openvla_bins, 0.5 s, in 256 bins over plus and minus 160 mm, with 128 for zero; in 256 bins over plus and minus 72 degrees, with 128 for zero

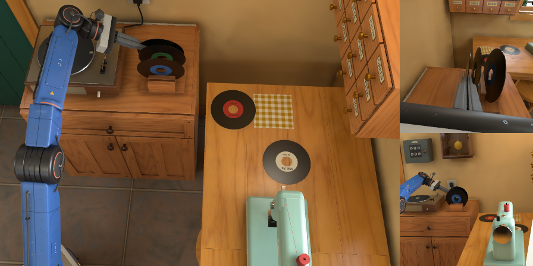R -204 -317 1488, 87 21 45, -5 94 -35, 1. Camera 2131, 1 -44 -90

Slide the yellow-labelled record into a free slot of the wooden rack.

128 128 128 128 128 128 32
